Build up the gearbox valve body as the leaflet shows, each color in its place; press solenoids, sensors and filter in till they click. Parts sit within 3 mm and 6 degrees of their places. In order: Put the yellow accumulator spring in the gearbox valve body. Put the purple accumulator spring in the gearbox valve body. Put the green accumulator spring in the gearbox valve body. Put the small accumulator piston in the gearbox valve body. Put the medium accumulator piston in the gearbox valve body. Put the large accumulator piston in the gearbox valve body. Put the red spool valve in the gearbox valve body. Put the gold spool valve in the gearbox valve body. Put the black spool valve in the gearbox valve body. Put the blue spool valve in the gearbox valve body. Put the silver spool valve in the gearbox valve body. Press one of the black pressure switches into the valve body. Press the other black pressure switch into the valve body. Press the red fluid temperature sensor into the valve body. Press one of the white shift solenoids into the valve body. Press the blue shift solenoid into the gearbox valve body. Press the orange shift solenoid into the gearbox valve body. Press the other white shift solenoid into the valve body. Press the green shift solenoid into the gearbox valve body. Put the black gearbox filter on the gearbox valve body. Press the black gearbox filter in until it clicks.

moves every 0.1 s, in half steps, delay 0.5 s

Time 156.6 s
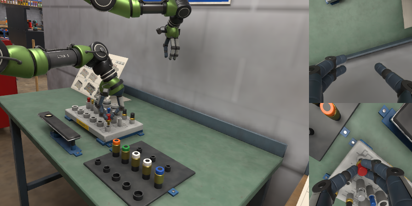C518 R461585452493600500400493501006t500488644i512510646m488513646e395523383 L520532536500600500462500592053t500536646i512466647m488466647e442477499

R499514498
R499514498
R499512498
R497512499
R497516499
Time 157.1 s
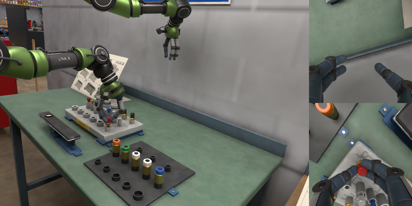C518 R461588452492600501400492501006t500488644i512510646m488513646e395523383 L520532536500600500462500592053t500536646i512466647m488466647e442477499

R497522499
R497524499
R497518499t500517492i500486493m500486494
R497512499
R497508499
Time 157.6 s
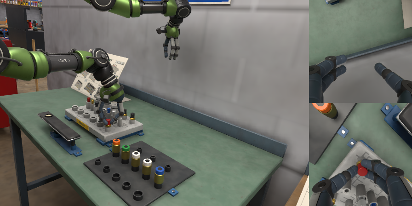C518 R461590452492600501400492501005t500488644i512510646m488513646e396523383 L520532536500600500462500592053t500536646i512466647m488466647e442477499

R497502499
R497498499
R497492499
hold
hold
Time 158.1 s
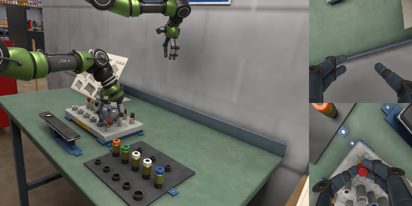C518 R461591452492600501400492501005t500489643i512510645m488513645e396523383 L520532536500600500462500592053t500536646i512466647m488466647e442476499

hold
R497498499
hold
hold
hold
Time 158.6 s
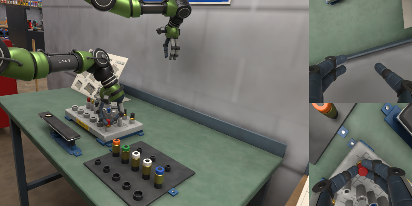C518 R461591451492600501400492501005t500489643i512510645m488513646e395523383 L520533536500600500462500592053t500536646i512466647m488466647e442477499

Rt500512495i500490496m500489496
Rt500503499i500497499m500497499
Rt500499500i500501500m500501500
Rt500498500i500502500m500502500
Rt500497500i500503500m500503500
Rt500496500i500506500m500504500
Rt500493501i500509500m500506500
Ri500509500
Rt500495501i500505500m500503500
Ri500502501
R499494496t500498501
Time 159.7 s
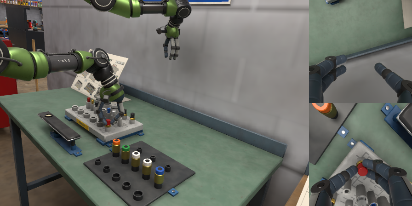C518 R461590451492600501400492501011t500486644i512512646m488516646e395523383 L520532536500600500462500592053t500536646i512466647m488466647e442477499

R499476496
R502456493
R514452474499498498500
R529460446500494496500t500495500i500504500m500505500
R546476419500492494500
R558488399499490492500i500504500
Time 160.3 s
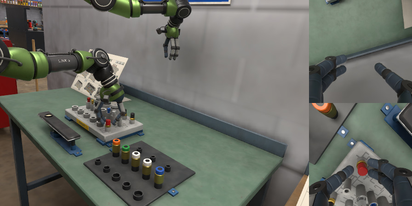C518 R461590452492600501400492501026t500479645i512522647m488521646e395523383 L520532536500600500462500592053t500536646i512466647m488466647e442477499

R566500392499490492500
R567508389500490494500
R570514390499490496500
R570518390499490496500
R567522394499490498500
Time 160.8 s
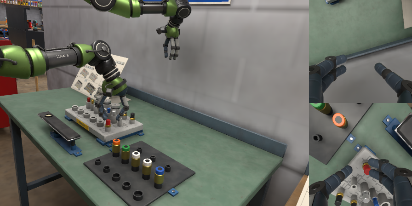C518 R466582444494600501400494499032t500475646i512524647m488524646e393524379 L520533536500600500462500592053t500536646i512466647m488466647e442477499

R563524401500492500500
R552526421498494501500
R536524442
R517516466
R507506485499498498500
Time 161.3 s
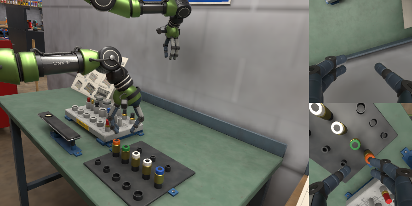C518 R481584421497600500400497491036t500473646i512526647m488526646e391524374 L520532536500600500462500592053t500536646i512466647m488466647e442477499

hold
hold
hold
hold
hold
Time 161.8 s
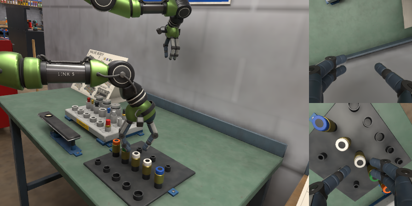C518 R492590405496600500401496487036t500473646i512526647m488526646e394524375 L520532536500600500462500592053t500536646i512466647m488466647e442477499

hold
R496500501
hold
hold
R498498501
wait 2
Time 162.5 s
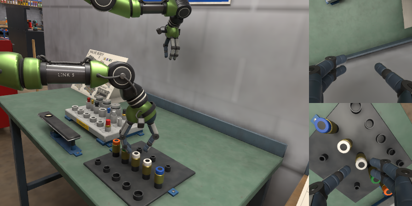C518 R492590404497600500401497486036t500473646i512526647m488526646e394524374 L520532536500600500462500592053t500536646i512466647m488466647e442477499

R501516497
R501532497501500502500
R501544497
R499544498
R497532499
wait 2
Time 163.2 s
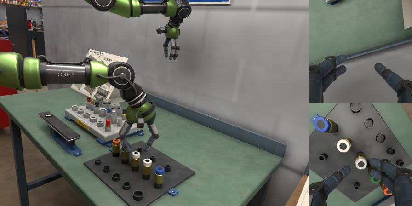C518 R492590405497600500401497486036t500473646i512526647m488526646e395524375 L520532536500600500462500592053t500536646i512466647m488466647e442477499

Rt500504500i500495500m500497500
Rt500505500i500494500m500496500
Rt500505500m500496500
Rt500505500i500494500m500496501
Rt500505500i500494500m500496501
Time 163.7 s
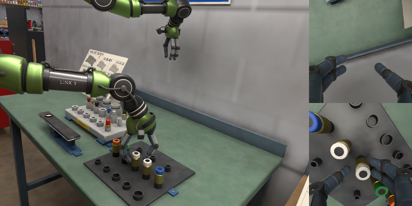C518 R492598404496600500401496486036t500473646i512526647m488526646e396524375 L520532536500600500462500592053t500536646i512466647m488466647e442477499

Rt500505500i500499500m500495500
Rt500503500m500494500
Rt500500499i500501499m500494499
Rt500506498i500493498m500496499
Rt500515494i500486495m500490496
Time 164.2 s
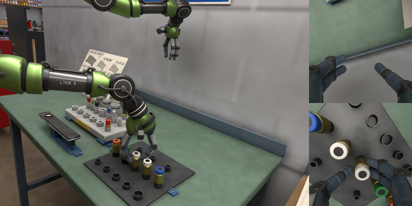C518 R492598404496600500401496486025t500479646i512520647m488522647e396524375 L520532536500600500462500592053t500536646i512466647m488466647e442477499

Rt500518493i500484495m500488495
Rm500488495
R499494498
R497470499m500488495
R495442504t500517493i500485495m500487495
R485416518499500498500
R472404538t500519492i500483494m500486495
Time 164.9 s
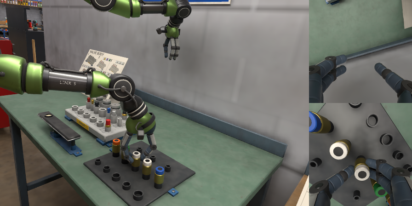C518 R492599404496600500401496486018t500482645i512518647m488518647e396524375 L520532536500600500462500592053t500536646i512466647m488466647e442477499

R453410562499500498500t500521491i500482493m500484494
R438424581499500498500t500522489i500481492m500483493
R426446592499500498500
R419462599t500522490
R414478601i500480492
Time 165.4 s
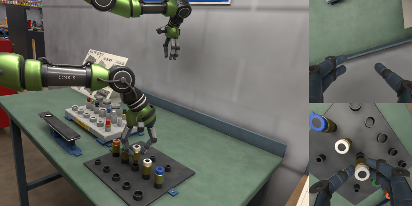C518 R492591405496600500401496486018t500482645i512518647m488517646e395524375 L520532536500600500462500592053t500536646i512466647m488466647e442477499

R414486601502500499500
R412494601
R411498599
R411504599
R411506599
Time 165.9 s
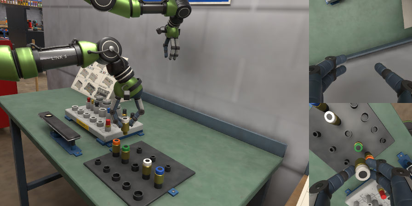C518 R481576420498600499401498486017t500483644i512518647m488517646e389524373 L520532536500600500462500592053t500536646i512466647m488466647e442477499

R411508599
R409510598
R411512599501500504500
R411512599
R413512599
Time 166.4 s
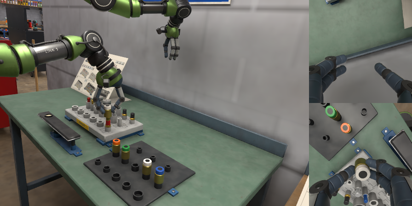C518 R460575444499600499401499486017t500483644i512518647m488517646e389524374 L520532536500600500462500592053t500536646i512466647m488466647e442477499

R411512599
R413512599
R414512601501500504500
R417512597
R422512593
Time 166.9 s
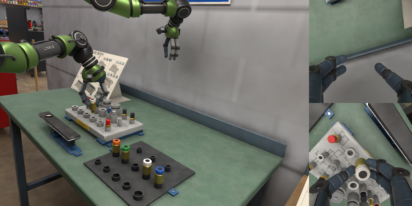C518 R441577466499600499401498486017t500483644i512518647m488517646e392524384 L520532536500600500462500592053t500536646i512466647m488466647e442477499

R437512577
R453514556
R473510531
R485504512
hold
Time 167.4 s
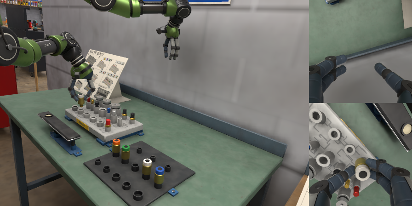C518 R423580488497600499401497486017t500483644i512518647m488517646e392520401 L520532536500600500462500592053t500536646i512466647m488466647e442477499

hold
hold
hold
hold
hold
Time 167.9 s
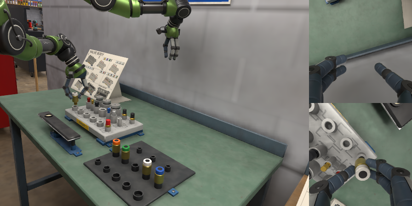C518 R413583500497600499401497486017t500483644i512518647m488517646e390515412 L520533536500600500462501592053t500536646i512466647m488466647e442477499

Rt500520491m500482493
hold
hold
R499500496499500503500
R499506496496500506500
R501510497496500506500
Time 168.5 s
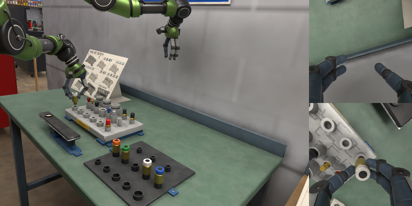C518 R413583500497600500401497486017t500483644i512518647m488517646e390515412 L520533536500600500462500592053t500536646i512466647m488466647e442477499

R501510497
R499512498
R497512497
R497512497500500500500
R499512496
R499512498
R499512498
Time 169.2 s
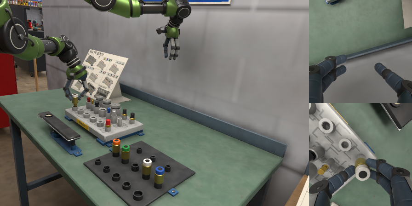C518 R413585500494600498401493486017t500483644i512518647m488517646e391515414 L520533536500600500462500592053t500536646i512466647m488466647e442477499

R499512496
R499512496
R499514496
R499518496
R499522496
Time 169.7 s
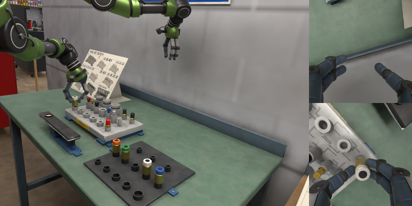C518 R413588500493600497401493486017t500483644i512518647m488517646e391514414 L520533536500600500462500592053t500536646i512466647m488466647e442477499

R498522494
R498516494t500521491i500480493m500483493
R498510494
R498506494
R498500494
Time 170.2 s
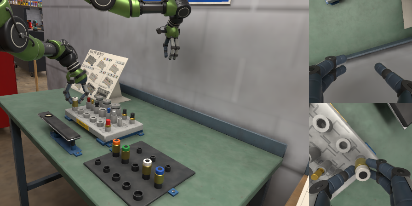C518 R413590500494600498401493486017t500484644i512518646m488517646e391514415 L520532536500600500462500592053t500536646i512466647m488466647e442476499

R498496494
R498492494
hold
hold
hold
R499498496
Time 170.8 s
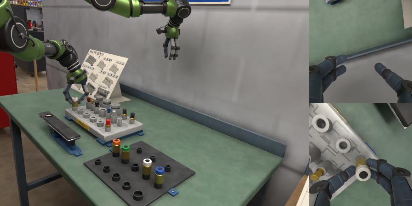C518 R413590500493600498401493486017t500484644i512519647m488518646e391514415 L520533536500600500462500592053t500536646i512466647m488466647e442476499

hold
hold
hold
hold
hold
hold
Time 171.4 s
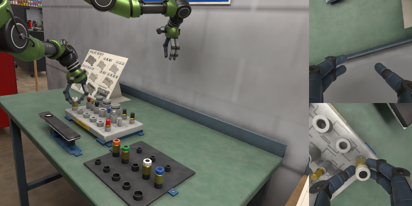C518 R413589500494600497401493486017t500484644i512519647m488518646e391514415 L520532536500600500462500592053t500536646i512466647m488466647e442477499

hold
R499498496t500520491i500481493m500484494
Rt500510496i500491497m500492497
Rt500499500i500500501m500501500
Rt500498500i500502500m500502500
Rt500497500i500503500m500503500
Rt500497500i500503499m500503500
Rt500493501i500506500m500506500
Ri500505500m500506500
Ri500503500m500504500
Rt500497500
hold
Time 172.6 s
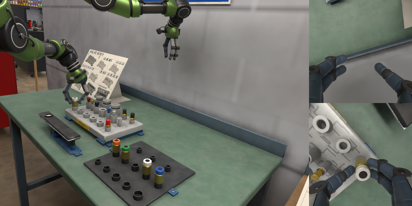C518 R413589500494600497401493486022t500481644i512521647m488520647e391514415 L520532536500600500462500592053t500536646i512466647m488466647e442477499

R497482499t500499500
R499456498
R505442490500502500500
R513446478500508500500
R531460458499518498500
R550472434499530496500
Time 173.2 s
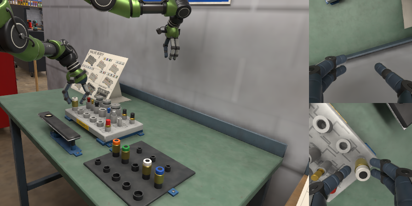C518 R413589500494600497401493486036t500473645i512526647m488526647e391514415 L520532536500600500462500592053t500536646i512466647m488466647e442477499

R567482417499538496500
R576490405499544496500
R579494402499546496500
R578498400499546496500
R578502400499546496500
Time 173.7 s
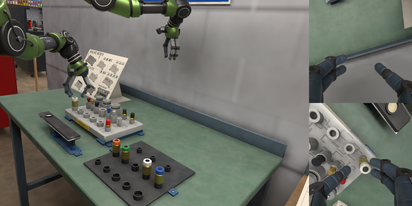C518 R417579496494600498400494493036t500473645i512526647m488526647e391516411 L520532536500600500462501592053t500536646i512466647m488466647e442477499

R578504400499546496500
R578506400499544496500
R579506402499544496500
R579506402499546496500
R580508400499546496500
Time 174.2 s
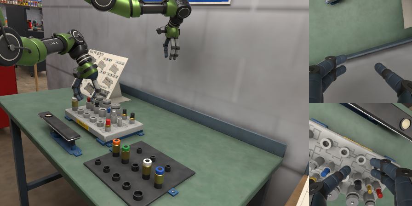C518 R433578476496600499403496525036t500473645i512526647m488526647e394520399 L520532536500600500462500592053t500536646i512466647m488466647e442477499

R580508400499546496500
R580510400499546498500
R578510400499546498500
R578510400499546498500
R578510400499544498500
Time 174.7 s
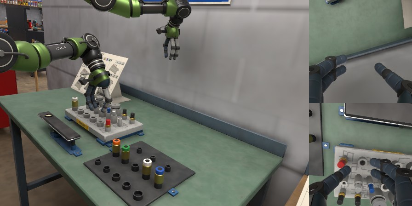C518 R451579455497600500418498557036t500473645i512526647m488526647e396522389 L520532536500600500462500592053t500536646i512466647m488466647e442477499

R581510401499544498500
R581510401499544498500
R581508401499546498500
R581508401499546498500
R578510400499546498500
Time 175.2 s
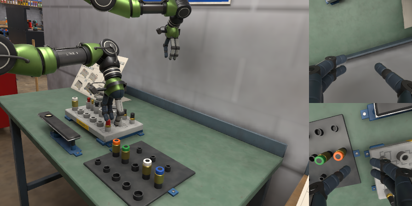C518 R469582434498600501442498581036t500473645i512526647m488526647e399523385 L520532536500600500462500592053t500536646i512466647m488466647e442477499

R579510402500546500500
R579512402500546500500
R579512404502544499500
R576514405501542497500
R565516418501538497500
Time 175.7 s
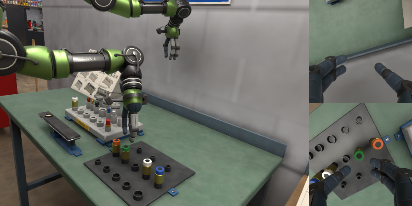C518 R487584412499600502472498596036t500473645i512526647m488526647e407521384 L520532536500600500462500592053t500536646i512466647m488466647e442477499

R548518435500530500500
R531514458500520500500
hold
hold
R497498499
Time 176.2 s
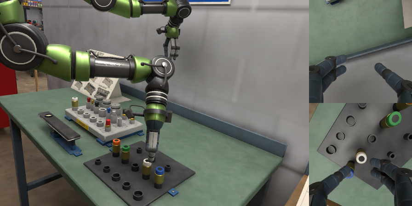C518 R505587392500600503505497600036t500473645i512526647m488526647e422517383 L520532536500600500462500592053t500536646i512466647m488466647e442477499

R497498499
hold
R497502499
R496518500
R496534500
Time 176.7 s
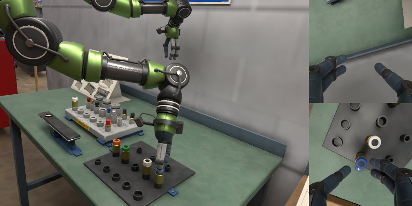C518 R510590385500600504517496598036t500473645i512526647m488526647e430513382 L520532536500600500462500592053t500536646i512466647m488466647e442477499

R496544501
R496544501499500498500
R496530500
hold
hold
Rt500505500i500494500m500495500
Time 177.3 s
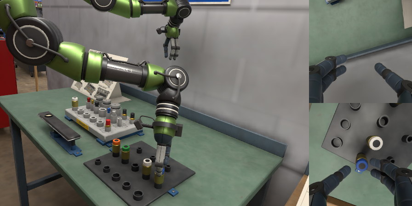C518 R510593385500600503517497598036t500473645i512526647m488526647e431513382 L520532536500600500462500592053t500536646i512466647m488466647e442477499

hold
Rm500495500
Rt500505500i500494500m500495500
Rt500505500i500499499m500495500
Rm500495500
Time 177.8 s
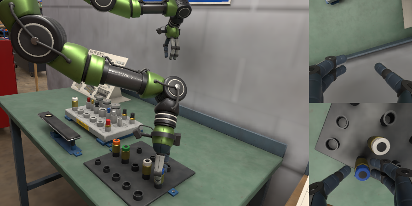C518 R510599385501600503517497599036t500473645i512526647m488526647e433512382 L520532536500600500462500592053t500536646i512466647m488466647e442477499

Rt500499500i500498499m500499500
Rt500508497i500490498m500493498
Rt500515493i500486496m500488495
Rt500517493i500487496m500487495
R497492499i500487496
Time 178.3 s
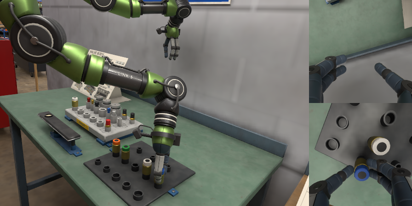C518 R510599385501600503517497598022t500480645i512519647m488520647e433512382 L520532536500600500462500592053t500536646i512466647m488466647e442477499

R498468501m500487495
R497442503500498500500i500486495
R489422517500488500500t500516494
R480414533497476499500t500517493i500485495m500486495
R471422549497466499500t500520492i500483494m500484494
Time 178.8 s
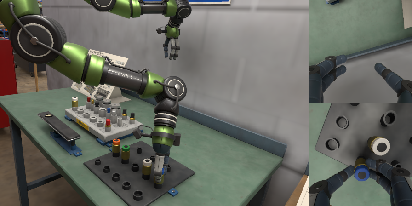C518 R510599385501600503517497599018t500482644i512518646m488518646e432512382 L520532536500600500462500592053t500536646i512466647m488466647e442477499

R465436560497460499500t500521491i500482493m500483493
R457452567497456499500
R452462571497456499500
R448470573497456499500
R443476575498456501500
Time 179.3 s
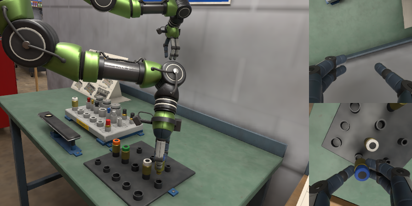C518 R509587387501600503511497599018t500482644i512518646m488518646e427515382 L520532536500600500462500592053t500536646i512466647m488466647e442477499

R438482579498454501500
R432486581498454501500
R427488585498454501500
R422492589500456500500
R417496591501456502500
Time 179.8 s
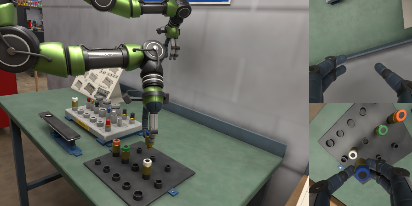C518 R500576402502600501479499598018t500483644i512517646m488518646e415519384 L520532536500600500462500592053t500536646i512466647m488466647e442477499

R415498592501456502500
R413502592501456502500
R411502593501456502500
R408506592501458504500
R408506592501458504500
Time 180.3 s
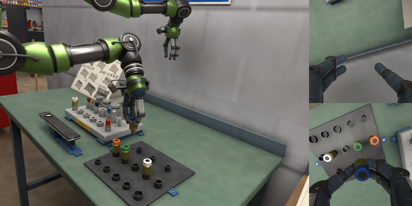C518 R485574420501600499447501585018t500483644i512517646m488518646e405522385 L520532536500600500462500592053t500536646i512466647m488466647e442477499

R409508594501458504500
R411508593501458504500
R411510593501458504500
R411510593503456501500
R413512592503456501500t500520491i500481492
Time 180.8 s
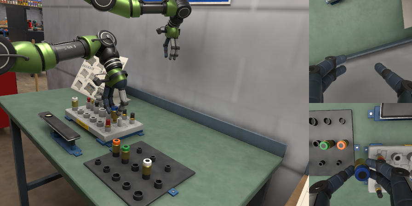C518 R467574440501600499423501563018t500483644i512517646m488518646e398523385 L520532536500600500462500592053t500536646i512466647m488466647e442477499

R413512592503456503500
R417512591501456504500
R420514590501456504500
R428516587503456503500
R435520578503460501500
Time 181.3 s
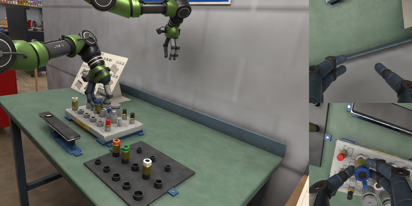C518 R447577461499600499407499536018t500483644i512517646m488518646e395522389 L520533536500600500462500592053t500536646i512466647m488466647e442477499

R448522560503468501500
R462520542503476501500
R478514521501486502500
hold
R498500501
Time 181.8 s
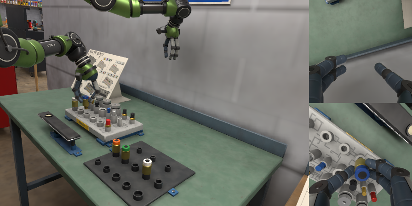C518 R430580481498600499400498503018t500483644i512517646m488518646e393520398 L520533536500600500462500592053t500536646i512466647m488466647e442477499

R499498498
hold
hold
R499500496
R499504496501500502500
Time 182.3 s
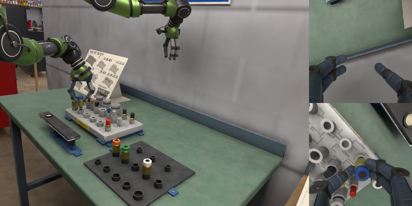C518 R422584491497600499401497486018t500483644i512517646m488518646e392519404 L520532536500600500462500592053t500536646i512466647m488466647e442477499

R499506496499500503500
R499510496
R499510498
R499512498
R499512498
R499512496
R499512496
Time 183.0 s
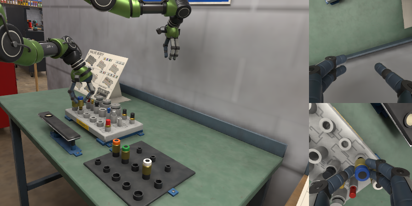C518 R422585490496600499401496486018t500483644i512517646m488518646e392519404 L520532536500600500462500592053t500536646i512466647m488466647e442477499

R499512496
R499512498t500519492
R499512498
R499514498
R499518496
